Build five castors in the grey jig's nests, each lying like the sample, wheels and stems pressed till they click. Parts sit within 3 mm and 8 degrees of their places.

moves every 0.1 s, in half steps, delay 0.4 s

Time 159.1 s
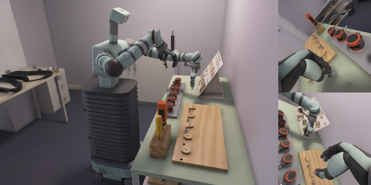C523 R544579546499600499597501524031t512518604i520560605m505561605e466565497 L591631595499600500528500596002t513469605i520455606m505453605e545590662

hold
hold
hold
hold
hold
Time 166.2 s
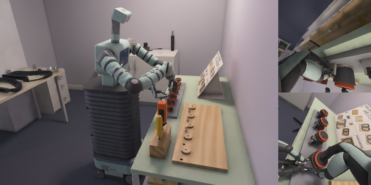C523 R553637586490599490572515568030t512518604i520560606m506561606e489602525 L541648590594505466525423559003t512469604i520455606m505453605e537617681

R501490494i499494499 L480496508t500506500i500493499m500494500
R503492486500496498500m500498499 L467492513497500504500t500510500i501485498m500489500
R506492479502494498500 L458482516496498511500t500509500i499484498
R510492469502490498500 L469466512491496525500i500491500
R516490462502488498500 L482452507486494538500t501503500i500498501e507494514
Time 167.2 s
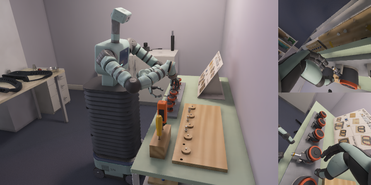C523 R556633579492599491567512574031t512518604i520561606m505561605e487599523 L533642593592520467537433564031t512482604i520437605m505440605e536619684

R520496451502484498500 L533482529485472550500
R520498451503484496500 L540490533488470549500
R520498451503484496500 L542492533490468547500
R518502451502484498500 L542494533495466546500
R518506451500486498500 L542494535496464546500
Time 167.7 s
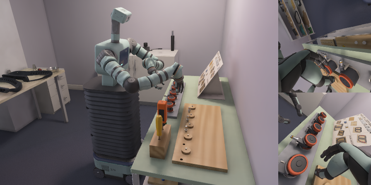C523 R562632564494600495555507583031t512518604i520561606m505561605e486598521 L536630595577559477549468581031t513482604i520439605m505439605e538617688

R520510453501486496500 L542494535499460545500
R518512455503486496500 L542496533502460541500
R514516460503488496500 L542500533504460540500
R514516464500488498500 L542506533508458539500
R510514471498490498500 L540512533511458537500e509484504
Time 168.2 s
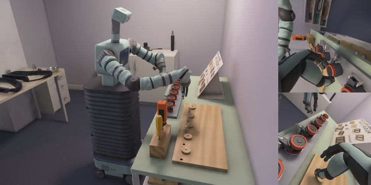C523 R568633550497600498542503591031t512518604i520561606m505561605e490597524 L547629604548587491529494596031t513482604i520439605m505439605e539615697

R508510479498494498500 L539516531512460533500e508488502
R503506486500496498500 L528514524512470523500e506488499
R499500494 L517508516507482514500
L507502508505492507500
hold
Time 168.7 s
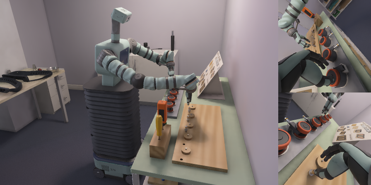C523 R572638539500600500531500595031t512518604i520561606m505561605e497595529 L558631614511599509492492599031t513482604i520439605m505439605e542609701

R498498502
R498498502
hold
hold
hold
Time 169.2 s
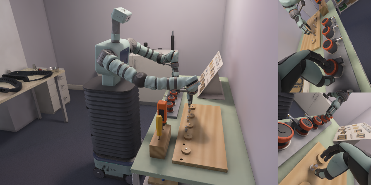C523 R573639537501600500529500596031t512518604i520561606m505561605e499594531 L562634617496599516478483596031t513482604i520439605m505439605e543607701

hold
R495496503
hold
R496496501
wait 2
R495512503500498502500t500504500i500494500m500495500
R495528503
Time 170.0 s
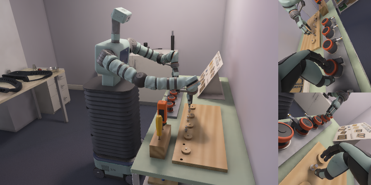C523 R573639537501600500529500596031t512518604i520561606m505561605e498594531 L562634617496599516478484596031t513482604i520439605m505439605e543607701

R497532504t500504500i500494500m500495500
R497526504t500504500i500494500m500495500
R496518501t500504500i500494500m500495500
R495510503t500504500i500493499m500495500
R497502504t500504500i499493499m500495500
Rt500504500i499494500m500495500
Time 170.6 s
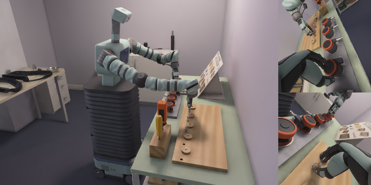C523 R573645537500600500528500596022t513521604i520556606m505556605e500595534 L562634617496599516478484596031t513482604i520439605m505439605e543607701

Rt500504500i500496500m500495500
Rt500504500i500496500m500495500
Rt500502499i500498499m500499499
Rt501506498i499497499m500497498
Rt501510497i499496498m500495497
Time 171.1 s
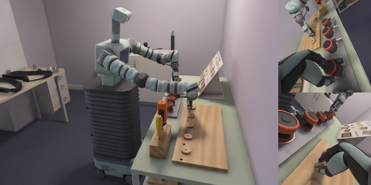C523 R573648537500600500528500596008t513527604i520546605m505549605e501596535 L562634617496599516478484596031t513482604i520439605m505439605e543607701

R496492501t501511497
R496484501t501511497i499495498m500493497
R495464503t501510497m499492496
R493444505498500498500
R486432519497494493500
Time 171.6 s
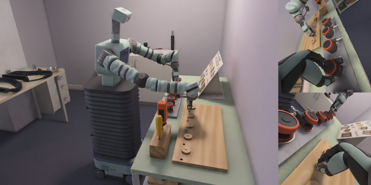C523 R573648537500600500528500596005t513528604i520544605m505548606e501596535 L562634617496599516478484596031t513482604i520439605m505439605e543607701

R477430542495488487500
R465442570491480476500
R451460596488472467500
R445476607483468462500
R445486609480466461500m500493497
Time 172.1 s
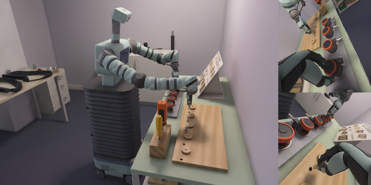C523 R572638539502600499527501596003t512530604i520543605m505549606e497595530 L562634617496599516478484596031t513482604i520439605m505439605e543607701

R444494611478466461500
R442502611474466460500i498496499
R442506611469468461500e497542524
R442506611467470462500e512540533
R443506609465472462500e522534541
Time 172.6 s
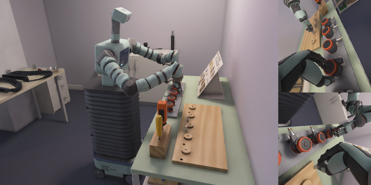C523 R561628563534593488503512599002t513531604i520542605m505547605e483602521 L562634617496599516478484596031t513482604i520439605m505439605e543607701

R443508607463474464500e534530554
R445508605458476465500e545528571
R449512600456480464500
R462522576456484464500
R473536550456486464500
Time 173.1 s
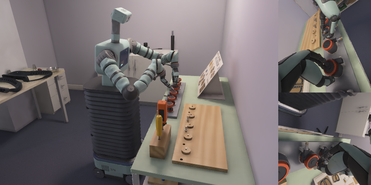C523 R549629589566571478486540590002t513531604i520543605m505547605e483613528 L562634617496599516478484596031t513482604i520439605m505439605e543607701

R487550524454488466500
R497556505454492468500
R502554498463496474500
R507546497473498480500
R509530498486500489500
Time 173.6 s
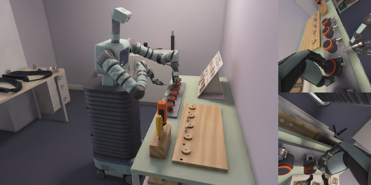C523 R537635615591529471494580559002t513530604i520543605m505547605e492621547 L562634618496599516478484596031t513482604i520439605m505439605e543607701

R507516497
hold
hold
hold
hold
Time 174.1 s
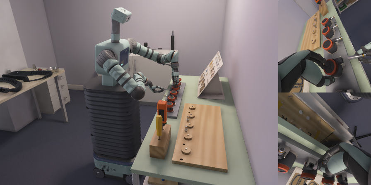C523 R539647615595498470511594532002t513531604i520543605m505547605e492623552 L562634617496599516478484596031t513482604i520439605m505439605e543607701

R498498500
R500498498
hold
hold
hold
R503496495502496511500 L496500499
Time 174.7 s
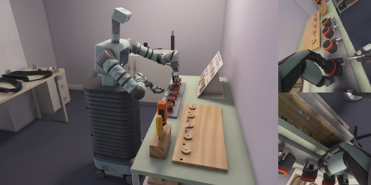C523 R539648615595499470511594532002t513531604i520543605m505547605e493623552 L562634617496599516478484596031t513482604i520439605m505439605e543607701

R510494490506494520500 L496502499
R512494492505496515500e516470481 L498502500
R511496496 L498502500498498498500
R509498496 L496502499
R507496497 L496502499
R507496497 L498504500
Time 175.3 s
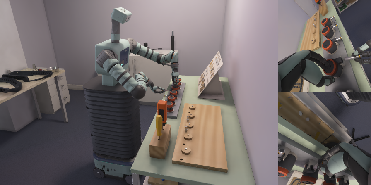C523 R541648614596507472503594534002t513531604i520543605m505547605e494620549 L562634617496599516478484596031t513482604i520439605m505439605e543608701

R507498497 L498504500
hold
hold
hold
hold
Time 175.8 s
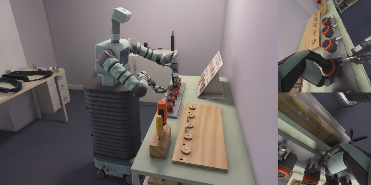C523 R544648613596509473501594535002t513531604i520543605m505547605e496617548 L562636617497599515477485596031t513482604i520439605m505439605e542609701

R505496497 L498506500
R513496495 L498514500500500502500
R517496495 L498516500
R520498494 L500520502
R522498494 L500524502i501497501m501499501
R522498494 L499526504m501498502
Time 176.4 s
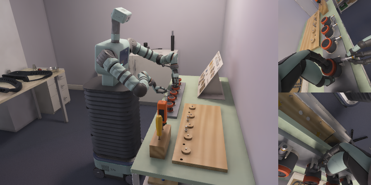C523 R545648612596509473501594535002t513531604i520543605m505547605e496616547 L562637617497599515477485596031t513482604i520439605m505439605e542610701

R526496493 L499524504504502501500i501495502m501497502
R528496492t501509497m500495498 Li501494502m501496502
R526496491 Li502493502m501495502
hold
R513496497 L499518504i503492503m501494503
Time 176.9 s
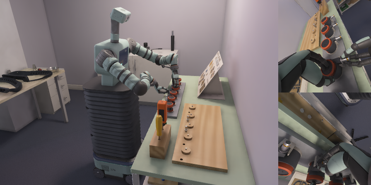C523 R549648611596510473500594535002t513530604i520542605m505546604e498614547 L562638616497599513477487596028t513482604i519443604m505442604e541611701

R500496500 L499512504i503492503
R491496502 L497506504i503491502m501494503
R485496503 L498504502
R485496503 L496504501i502491501
Lm499494501
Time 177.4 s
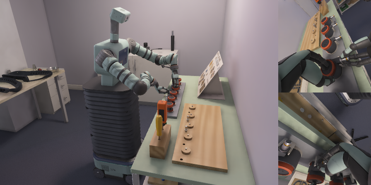C523 R549648611596509473500594535002t514530604i520543605m505547604e498613546 L562638617497599513477487596029t513482604i519442604m506441604e541611701

hold
Li501492501
Rt500506498i499496498m500495497 L498504500
R496498499t500502499i500499499m500498499 L498500500m499497501
R500498498t500499500i500501500m500501500 L500492500500500500500i501493500
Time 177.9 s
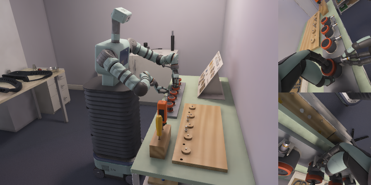C523 R548648612596509473501594535002t514531604i520543605m505547605e497615547 L562637617496599514478486596031t513482604i521439606m506439606e542610701

Rt500499500i500501500m500501500 L500484500i500494500
Rt500498500i500502500m500502500 L498478500i499501499m500502499
R489496504t500497500i500503500m500503500 Li499505499m501504499
R478494508t500494500i500507500m500506500 L498492502i499506499
R465488509505500503500t499489500i500515500m500512499 L499494504
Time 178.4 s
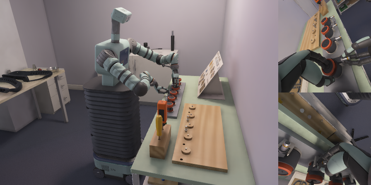C523 R548648611596509473501594535004t514530604i520544605m505548606e497615547 L562637617496599514478486596036t513482604i521433606m505435606e542609702

R457478509513500507500i500514500e493508496 L501494506
R468462508525504515500t499494501i500509500m500506500e495496487 L500494510
R485446505540508523500m500501500e497486477 L501492513
R496438501547512528500 L501492515
R501436494551514531500 L503496517
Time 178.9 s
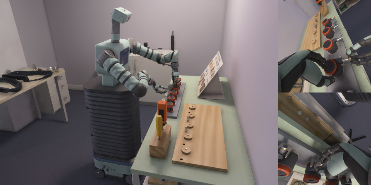C523 R543646613596512473499593538022t513522604i520555605m505558605e496617547 L562634618496599514478485596031t513483604i520439605m506439606e543608702

R508444471549518529500 L504494519
R515458446545520528500 L504492521
R524476415541522527500 L503492523
R529488390537522526500e425480417 L505494526e494504517
R532494378534524525500e423478427 L506496528
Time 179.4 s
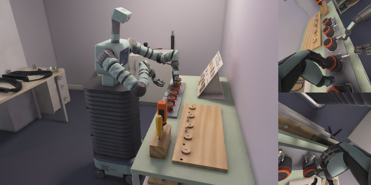C523 R540633613586545476485568572031t512518605i520561605m505561605e495613541 L563633622496599514478486596031t513483604i520439605m506439606e542607705

R532496376531526527500e433474441 L506496528
R534496376531528527500 L506498530
R534496378529530527500 L506500530
R533496380527530528500 L505502526
R533496380524530530500 L505502524502500500500
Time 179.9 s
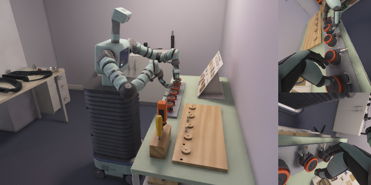C523 R546629586566573481490532594031t512518605i520561605m505561605e479606520 L565632629496599514478486596031t513483604i520439605m506439606e541607711

R534496378523532529500 L504500521
R532500378520534531500 L504500519
R531510382518534530500 L503502517
R532522386514534530500 L501502515
R531532388510534531500 L501500513
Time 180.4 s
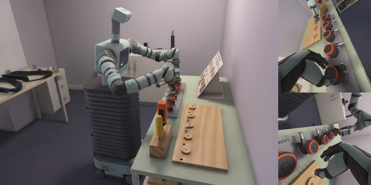C523 R555629552539592490513506599031t512518605i520561605m505561605e469598511 L567633636496599515478485596031t513483604i520439605m506439606e539606717

R529536398508530528500 L502500511
R522530425506522522500
R511518455501514515500 L499500504
R504506482496508507500 L497498504
R498500498495502503500
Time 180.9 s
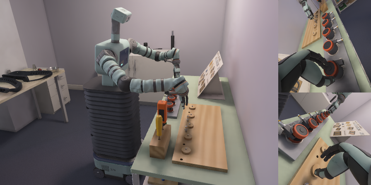C523 R563635519509600499544497590031t512518605i520561605m505561605e479593514 L568634639496599515478485596031t513483604i520439605m506439606e538606720

hold
hold
hold
hold
R496496507
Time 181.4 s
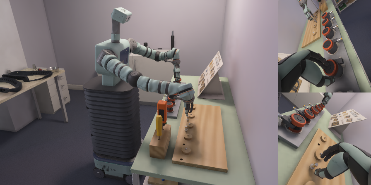C523 R565639510500600501552499585031t512518605i520561605m505561605e492589522 L568634640496599515478485596031t513483604i520439605m506439606e538606720

hold
hold
R495496503
hold
hold
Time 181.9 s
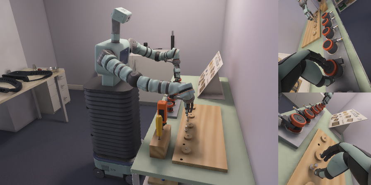C523 R565639510500600500552500585031t512518605i520561605m505561605e491589522 L569634640496599515478485596031t513483604i520439605m506439606e538606720

R497514504t500507500i500495500m500495500
R497530505500502500500
R497532505t500507500i500495500m500495500
R495526503500500500500t500506500i500495500m500495500
R495518503t500506500i500495500m500495500
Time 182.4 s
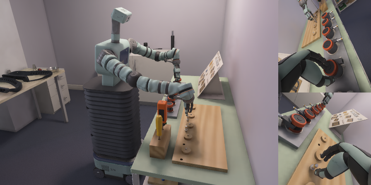C523 R565640510500600500552500585031t512518605i520561605m505561605e491589522 L568634640496599515478485596031t513483604i520439605m506439606e538606720

R495510503t500506500i500494500m500495500
Rt500506500i500494500m500495500
R497498504t500506500i500494500m500495500
Rt500501499i500494500m500499500
Ri500494500
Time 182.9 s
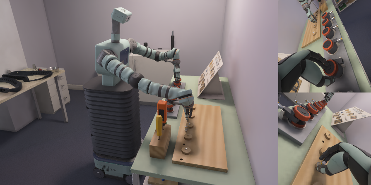C523 R565648511500600500553500585012t513528605i520552606m505552605e493592525 L568634640496599515478485596031t513483604i520439605m506439606e538606720

Rt501508498i499498499m500497499
R495492503t501513497i498497498m500495498
R495484503i498497498
R495464503i499498498
R495444505i500499498
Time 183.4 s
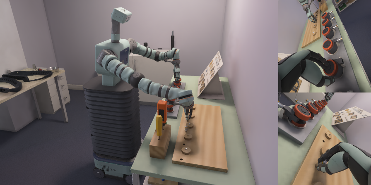C523 R565648511500600500552500585006t512529605i521545606m505550606e494592526 L568634640496599515478485596031t513483604i520439605m506439606e538606720

R491432523499496496500t503511496m499494497
R488432547498492489500
R482448576495488483500t503511496i499496498m499492496
R478466604492484478500i499494498m500491496
R476476617491482476500e452516478
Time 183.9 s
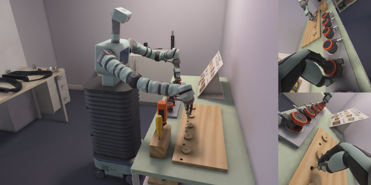C523 R565640512500600500552500585004t511532605i520545606m506551606e491591522 L569634640496599515478485596031t513483604i520439605m506439606e538606720

R477482622489480473500i498494498e466514487
R474486623487478473500t501511496m499490495
R475490621487478473500
R475494621485478472500
R472500623483478472500
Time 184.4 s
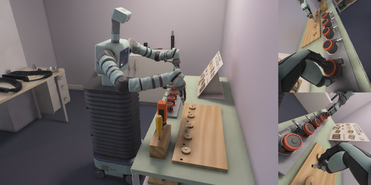C523 R561629536519598492540499592003t512533605i521546605m506551606e475593513 L568634640496599515478485596031t513483604i520439605m506439606e538606720

R472502623481480472500
R473502621481480474500
R473502619479480473500e542542545
R473502621477482473500e549546557
R473504619477482475500e556542567
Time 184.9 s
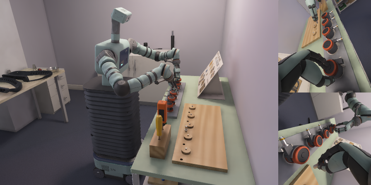C523 R556628569546587484522507597003t512533605i520546606m505551606e472598513 L568634640496599515478485596031t513483604i520439605m506439606e538606720

R473504619475484474500e559538578
R473502619475486474500e561534590
R473502619473486474500e556530602
R474506617470486475500e551526611
R475508611470488475500
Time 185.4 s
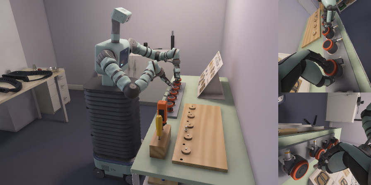C523 R550630602569568476508525596003t512533605i520546606m505551606e485609526 L568634640496599515478485596031t513483604i520439605m506439606e538606720

R480520588467488473500
R485534560463488470500
R492548529460490467500
R496558507458492467500
R503556496463496472500i499495498
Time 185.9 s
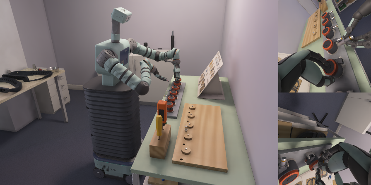C523 R544631633586542470506550587003t512533605i520546606m505551606e499617555 L569634640496599515478485596031t513483604i520439605m506439606e538606720

R507548495473498480500
R507532497486498491500e507494508
R505516497e508492502
R503504496
hold
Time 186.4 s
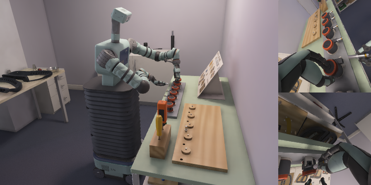C523 R545645639594503467519574564003t512533605i520546606m505551606e501620568 L569634640496599515478485596031t513483604i520439605m506439606e538606720

hold
Ri499496498m500489494
hold
hold
R497498495m499490495
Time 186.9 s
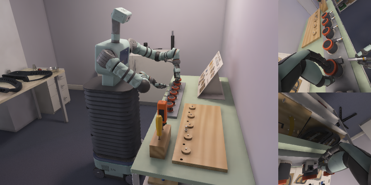C523 R546648639595500468521577561003t512533604i520546606m505551606e502619569 L569634640496599515478485596031t513483604i520439605m506439606e538606720

R497498493
Rt501510497m499489494
hold
R498496500
hold
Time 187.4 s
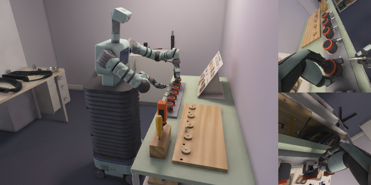C523 R546648638595500468520577561003t512533604i520547605m505551606e502619569 L569634640496599515478485596031t513483604i520439605m506439606e538606720

R501496496500496500500
R506494489501486506500 L498500498
R512492484502478509500 L498502498
R513494488503486507500 L496502497
R509496494502496502500t500511496i499496499 L496502497
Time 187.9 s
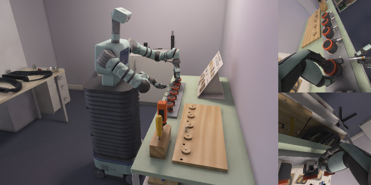C523 R546648638595500468520577561003t512533605i520546605m504551606e502619568 L569634640496599515478485596031t513483604i520439605m506439606e538606720

R507496497 L496502499500498498500
R507496497 L498502500
R507498495
R505498495 L496500497
L496500497
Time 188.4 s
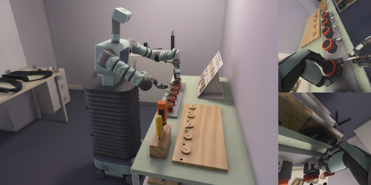C523 R549648636598505479510576564003t512533605i520546605m504551606e505612562 L569635640496599515477485596031t513483604i520439605m506439606e538607720

hold
R498496500
Rt499510497
hold
hold
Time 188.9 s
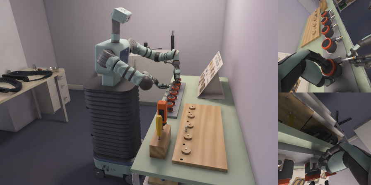C523 R551648635598505479510576564003t512533605i520546605m504551606e506611561 L568636640497599515477485596031t513483604i520439605m506439606e537608720

L496496497
hold
hold
R505498497 L498506500502500500500
R511498494 L498516500
R516496493 L498518500
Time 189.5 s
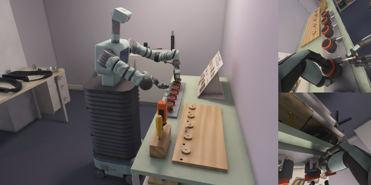C523 R551648635598505479510576564003t511533605i520546605m504551606e506611561 L568636640497599515477485596031t513483604i520439605m506439606e537608720

R520496494 L498522502
R522498494 L500524502i500498501
R522498494t502513495i499495498m501493497e509482498 L499524504i501496502m500496501
R522496492 L499524506504502503500m500495502
R526496493 Li501494503m500494502
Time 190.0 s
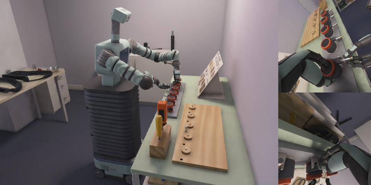C523 R553648634598505479510576564003t511533605i520546605m504551606e506609561 L568638639497599515477485596029t513483604i520441604m505441604e537608720

R526498495 Li502493503m500493502
R522498494 L499524504
R511498498 L499520504i502492502m500493502
R500498502 L499514504i503491502
R489498504 L499508504i503491502m501494502e498506498
